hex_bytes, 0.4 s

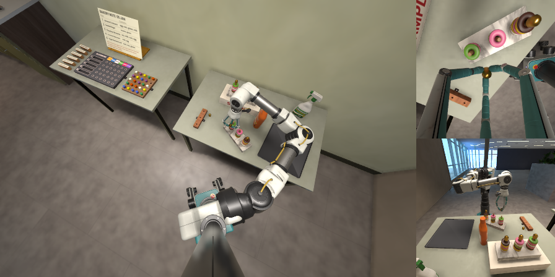R 155 868 441, 0 100 0, -39 0 -92, 15, tips 0 -10 198, 13 7 198, -14 8 199. Base. Camera 1038, 0 93 37, 100 0 0

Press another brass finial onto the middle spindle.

A707C574B800800800FFF800800800800800800800800800800800800
